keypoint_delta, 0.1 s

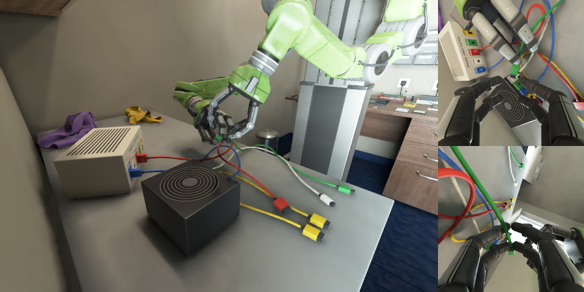R 11 208 520, 52 34 -78, 47 -88 -8, 0, tips 18 -8 146, 18 8 147, -18 9 144, -18 -9 144. L 8 157 458, -52 85 3, 85 52 -10, 28, tips 19 22 147, 18 -23 146, -18 -22 146, -18 22 146. Base. Camera 325, -1 41 91, 100 2 0

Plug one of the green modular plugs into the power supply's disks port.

R501500500498501499498502499t500500500i500500500m500483491r500517491 L494505479488494521490491496t500500500i500500500m500500500r500500500 B500500500
